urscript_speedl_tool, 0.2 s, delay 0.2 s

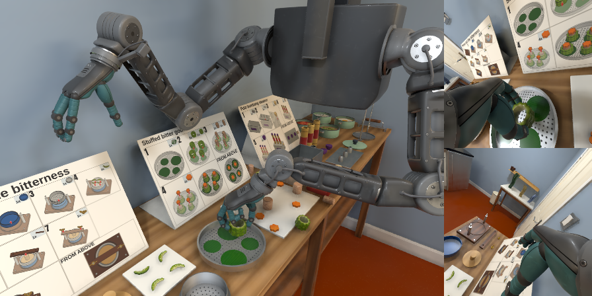R -279 203 574, 0 100 0, -63 0 -77, 96, tips 15 -12 123, 21 106 124, 4 106 125, -13 107 122. L 46 522 657, 1 100 0, 100 -1 6, 47, tips 15 -15 124, 23 -77 125, 6 -77 125, -10 -43 56. Camera 1427, 0 40 92, 100 0 0

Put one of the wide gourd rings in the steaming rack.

speedl(in_tool([0.000, 0.000, 0.000, 0.00, 0.00, 0.00]), a=5) # right
rq_move(0) # right
set_thumb([0.000, 0.000, 0.000]) # right
set_index([0.000, 0.000, 0.000]) # right
set_middle([0.000, 0.000, 0.000]) # right
set_ring([0.000, 0.000, 0.000]) # right
speedl(in_tool([-0.128, -0.033, 0.015, 0.03, -0.04, -0.04]), a=5) # left
rq_move(170) # left
set_thumb([0.000, 0.000, 0.000]) # left
set_index([0.000, 0.000, 0.000]) # left
set_middle([0.000, 0.000, 0.000]) # left
set_ring([0.000, 0.000, 0.000]) # left
